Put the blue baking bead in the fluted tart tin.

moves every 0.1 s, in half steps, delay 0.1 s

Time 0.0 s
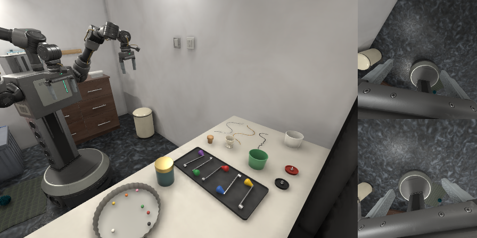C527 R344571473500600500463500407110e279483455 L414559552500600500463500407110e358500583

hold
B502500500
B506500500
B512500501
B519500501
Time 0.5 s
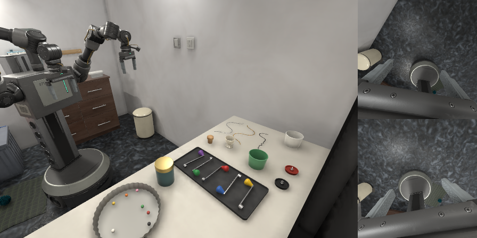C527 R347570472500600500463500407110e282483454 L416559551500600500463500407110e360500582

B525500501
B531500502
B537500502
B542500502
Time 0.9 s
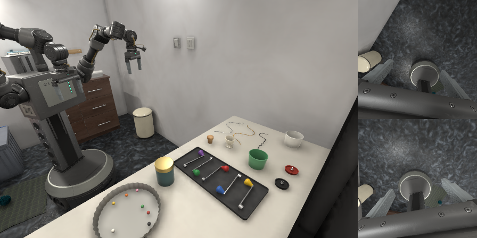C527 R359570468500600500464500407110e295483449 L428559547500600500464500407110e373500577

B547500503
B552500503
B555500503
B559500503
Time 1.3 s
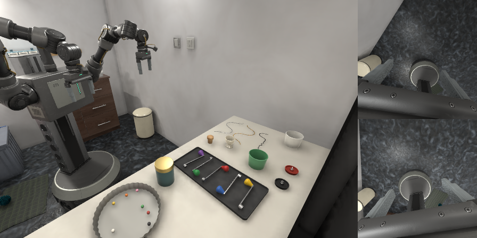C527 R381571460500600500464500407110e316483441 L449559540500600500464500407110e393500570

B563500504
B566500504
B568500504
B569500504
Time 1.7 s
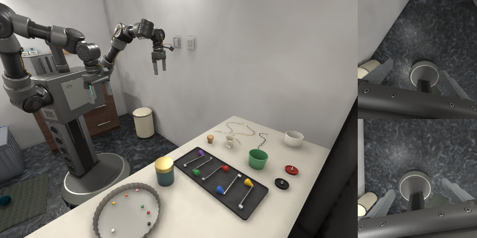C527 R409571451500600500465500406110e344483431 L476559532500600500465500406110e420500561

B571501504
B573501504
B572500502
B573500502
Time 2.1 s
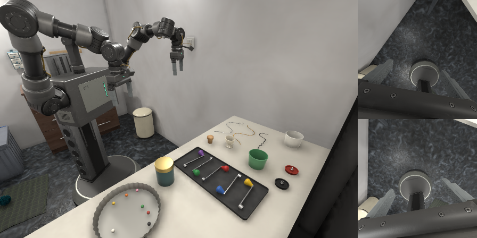C527 R439571441500600500466500406110e375483421 L506559523500600500466500406110e449500551

B572500504
B569500504
B568500504
B564500504
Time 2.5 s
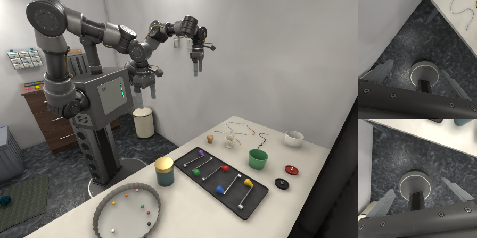C527 R470571432500600500467500405110e405483411 L535559514500600500467500405110e478500542

B563500503
B558500503
B554500503
B551500503
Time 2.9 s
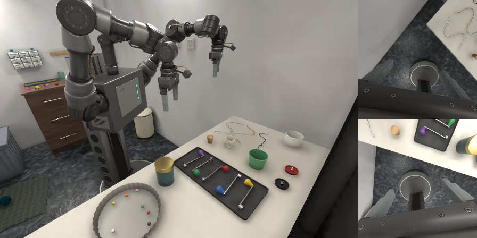C527 R495571424500600500468500405110e431483402 L560559507500600500468500405110e502500534

B545500503
B540500503
B535500502
B529500502
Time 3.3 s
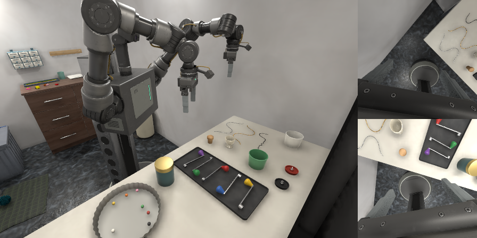C527 R513571419500600500469500405110e449483397 L577559502500600500469500405110e520500529

B523500501
B517500501
B512500500
hold
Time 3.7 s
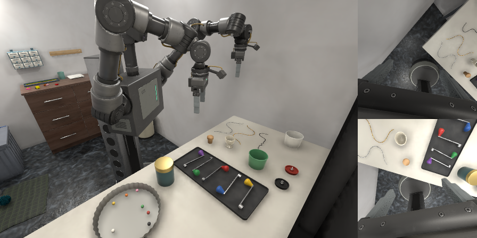C527 R521571417500600500469500405110e457483394 L585559500500600500469500405110e527500527

B505500493
B511500480
L502500496 B520500464
R505504493 B529499451
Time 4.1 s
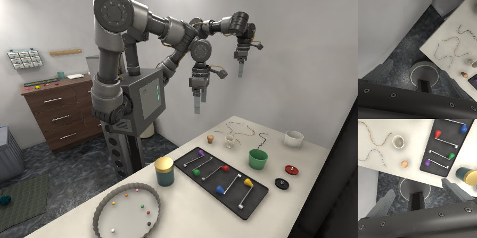C527 R521570411500600500464500407110e456483391 L590558490500600499464500407110e534500520

B536498441
R499502494 L501502494 B540498434
B541498432
B540498434
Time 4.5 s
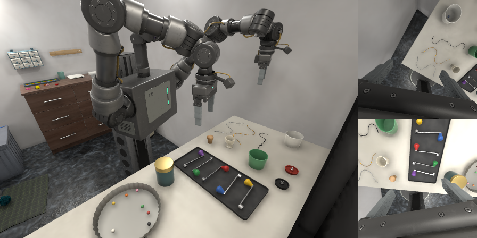C527 R521571386500600500446500416110e453483380 L604559451500600500446500416110e555500491

B537498438
B532498446
L498498502 B524499459
R498496504 B516499475
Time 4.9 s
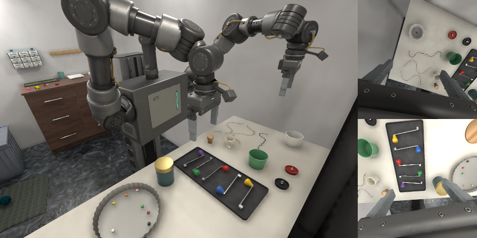C527 R517571366500600500433500426110e449483372 L610559416500600500433500426110e567500465

L499496508 B507500489
R501498508 L501498508
hold
L498498502
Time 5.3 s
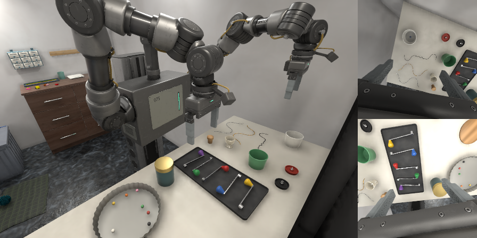C527 R516571365500600500432500427110e449483371 L610559413500600500432500427110e569500462

hold
hold
hold
hold
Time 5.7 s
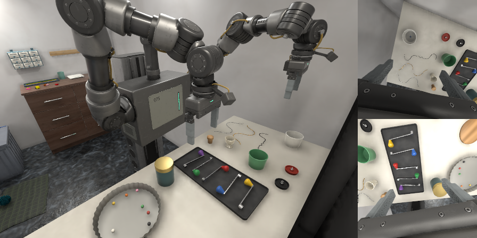C527 R516571365500600500432500427110e449483371 L610559413500600500432500427110e569500462

L506516501500500500460
L512538501500500500460e523506521
L520562500500500500460e536514528
L527578503500500500460e547528524
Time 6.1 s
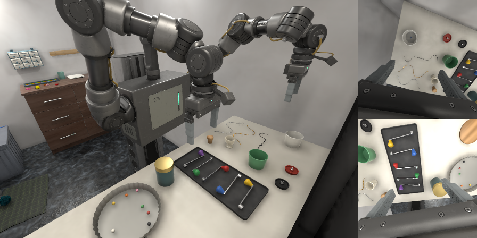C527 R516571365500600500432500427110e449483371 L612566413500600500432500427087e573501465

L531588502500500500460e557542521
L532592500498500500460e556546515
L534592500498500500460e550548510
L534592502500500500473
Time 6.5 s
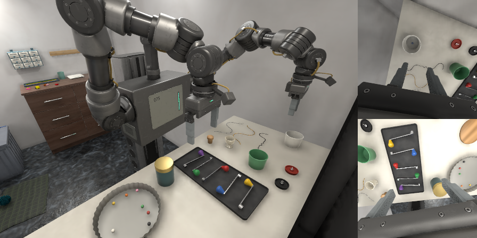C527 R516571365500600500432500427110e449483371 L619585414500600500432500427030e584511468

L534584502
L534576500e540556499
L530558500
L523540503
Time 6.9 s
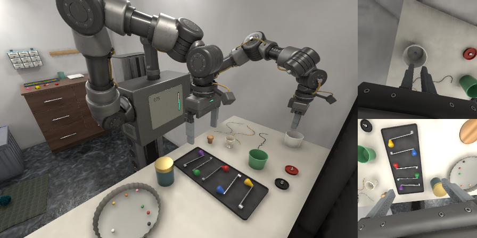C527 R517571365500600500432500427110e449483371 L626601414499600500432500427017e592522467

L512518501
hold
hold
hold
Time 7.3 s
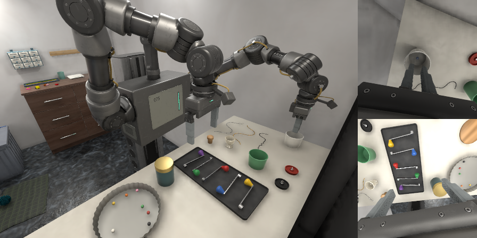C527 R516571365500600500432500427110e449483371 L627604414500600500432500427017e593523466

hold
L500516500
L500534500
L500552500e523538509
L502562500e528546511
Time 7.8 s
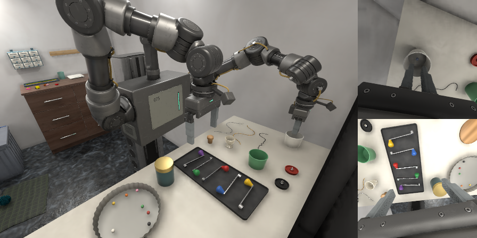C527 R516571365500600500432500427110e449483371 L627608414500600500432500427017e596528467

L502556502
L502544500498500498500
L500530498
L500520500
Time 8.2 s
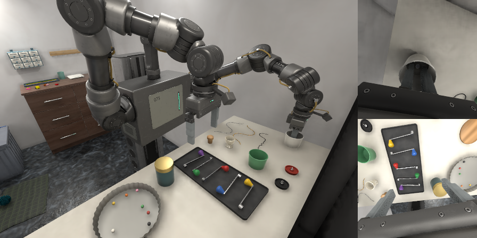C527 R517571365500600500432500427110e449483371 L628619414500600500432500427017e599534468

L500510500500500500500
hold
hold
L500498500500500500483
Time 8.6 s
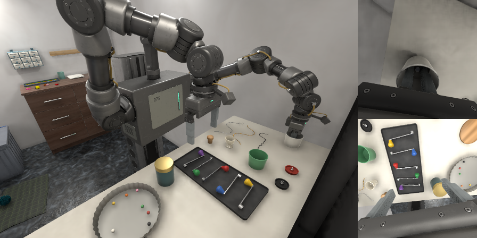C527 R516571365500600500432500427110e449483371 L628621414500600500432500427017e600535468

hold
L500500500
hold
hold
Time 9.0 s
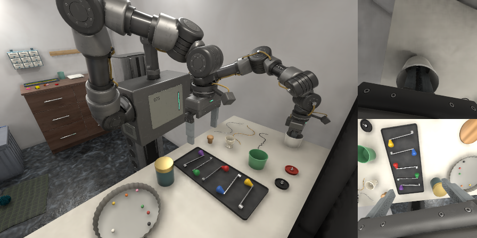C527 R516571365500600500432500427110e449483371 L628621414500600500432500427008e600535468

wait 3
L500480500
L500456500
L500428500
L496410500
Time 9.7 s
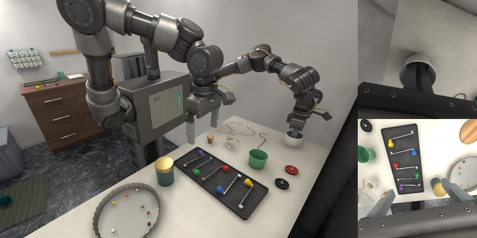C527 R517571365500600500432500427110e449483371 L628613414500600499432500427008e598531468

L485406496e465444490
L471414491
L450436486
L435458482502500502500
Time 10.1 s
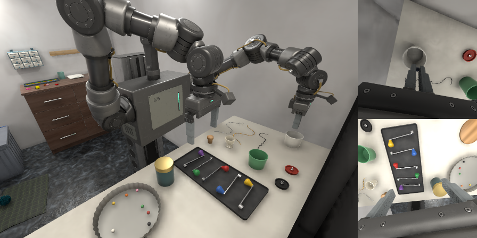C527 R516571365500600500432500427110e449483371 L622595412501600499432500427008e591520467

L440480483
L454492485e488482501
L475500493
hold
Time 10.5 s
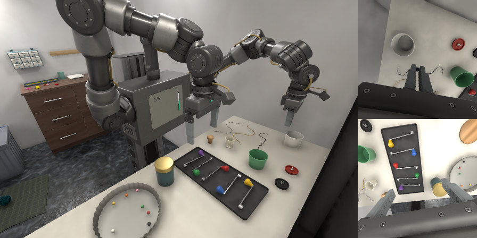C527 R516571365500600500432500427110e449483371 L612593409500600501432501427008e589516467

hold
hold
hold
B500500498
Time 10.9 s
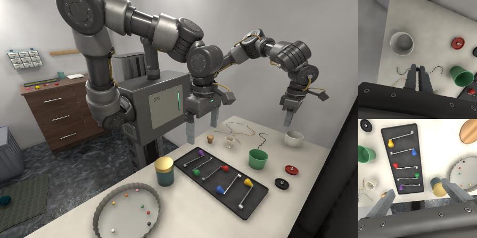C527 R516571365500600500432500427110e449483371 L612593409500600500432500427008e589517467

B499500493
B497500484
B494500475
R496500498 L496498497 B493500468
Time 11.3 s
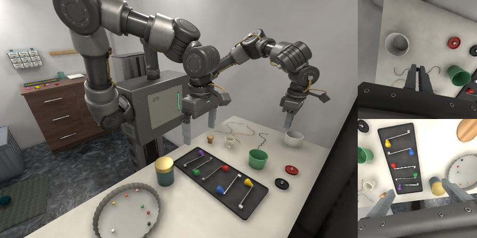C527 R511571363500600500429500430110e444483373 L609593404500600500429500430008e588517463

B492500461
B490500454
L500500500500502500500 B489501447
L498498500 B487501440
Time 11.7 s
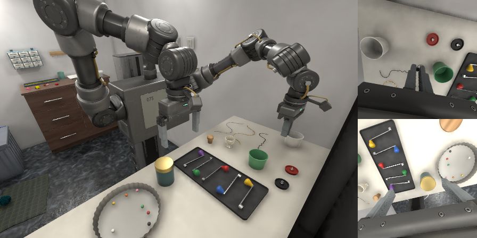C527 R494571360500600500420500440110e429483379 L596593386500600500419500441008e583517448

R496498500 B486501435
B485501431
B485501427
L500500500 B484501423
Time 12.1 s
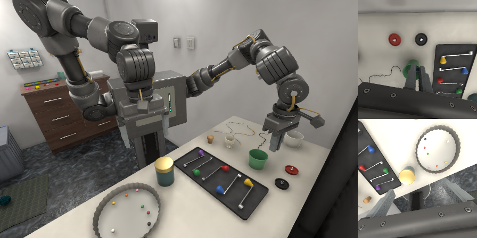C527 R467571360500600500409500459110e407483392 L572593364500600500409500459008e573517427

B483501422
B483501419
L498498500 B483501419
B483501419
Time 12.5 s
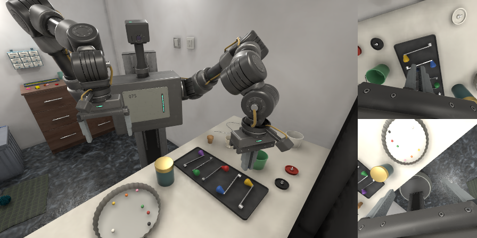C527 R436571368500600500402500482110e386483413 L539593346500600500401500483008e555517406

R500500500 B483501419
B483501421
B484501424
B485501427
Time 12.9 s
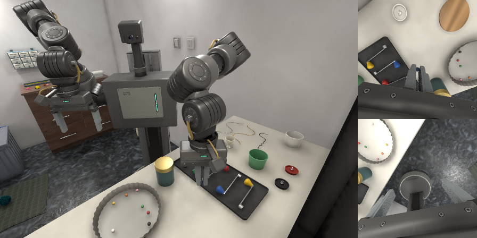C527 R409571382500600500400500506110e371483438 L504593336500600500400500507008e534517390

B485501431
L502500500 B486501436
B488501443
R502500500 B489501450
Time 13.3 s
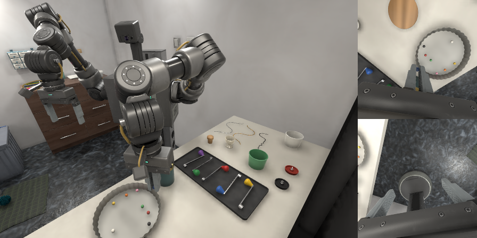C527 R389571398500600500403500526110e364483461 L473593334500600500404500527008e513517382

L504502500 B490501456
B492501463
B494501471
R502500498 B496501478
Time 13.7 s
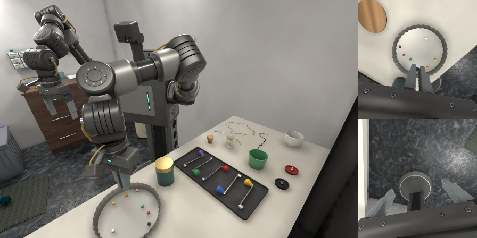C527 R380571410500600500407500537110e362483475 L456593336500600500407500538008e501517379

L502500500 B497500486
L504500500 B499500494
hold
hold
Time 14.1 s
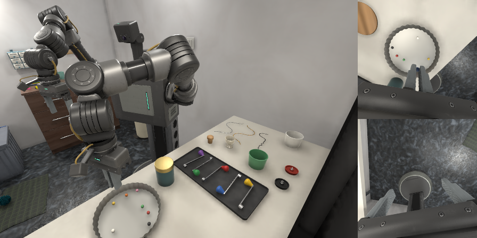C527 R378571412500600500408500540110e362483478 L452593337500600500408500540008e499517378

hold
hold
hold
hold
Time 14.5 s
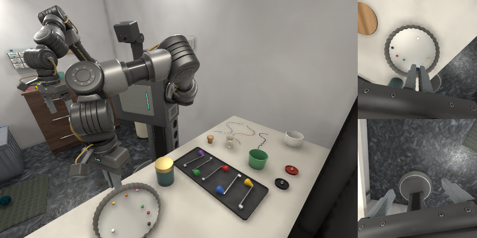C527 R378571412500600500408500540110e362483477 L452593337500600500408500540008e499517378

L500518500
L500538500
L500562500
L500576500
L500582500
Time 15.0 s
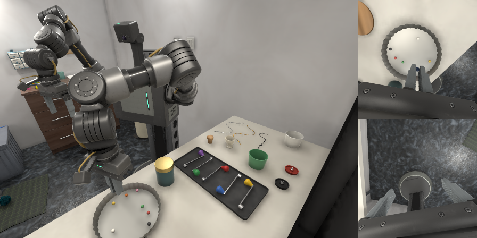C527 R378571412500600500408500540110e362483477 L452602337501600500409500540008e501523374

L500580500
L500564500e506534483
L500548502e503522490
L500530500
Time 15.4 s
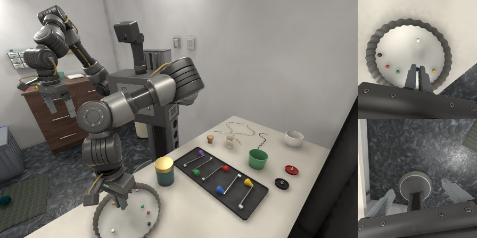C527 R378571412500600500408500540110e362483477 L452617337500600500408500540008e502531370

L500520500
L500510500
hold
hold
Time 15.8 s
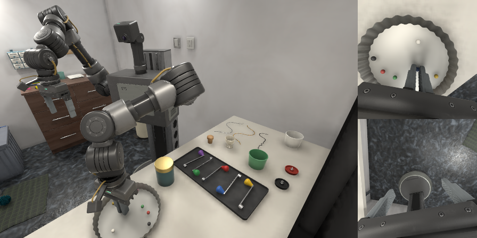C527 R378571412500600500408500540110e362483477 L452621337500600500408500540008e502532369

L500500502500500500514
L500500500500500500512
hold
hold
hold
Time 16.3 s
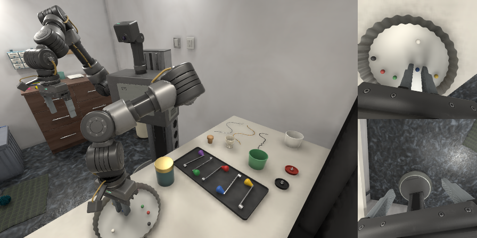C527 R378571412500600500408500540110e362483477 L452621337500600500408500540020e502532369

hold
L500488502
L500470502
L500442500500500500540
L500418500500500500540
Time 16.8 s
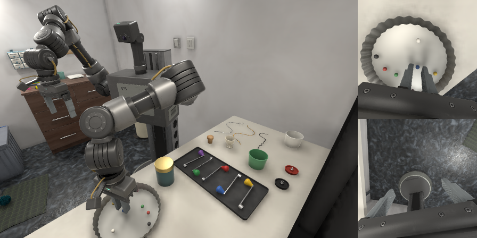C527 R378571412500600500408500540110e362483477 L452615337500600500408500540022e502529371

L500406500500500500540e491444529
L500402500500500500540e488442534
L500416500500500500540
L500436502500500500540
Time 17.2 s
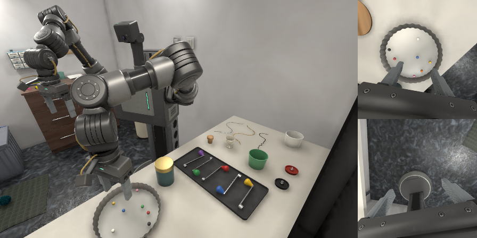C527 R378571412500600500408500540110e362483477 L452596337500600500408500540080e500518377

L500464500500500500530
L500486500
hold
hold
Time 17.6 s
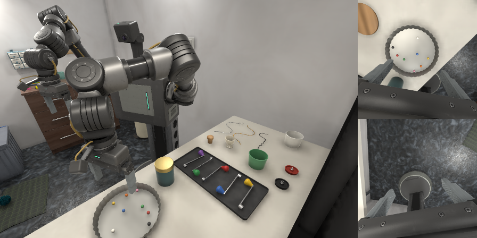C527 R378571412500600500408500540110e362483477 L452591337499600500408500540110e500516379

hold
hold
hold
hold
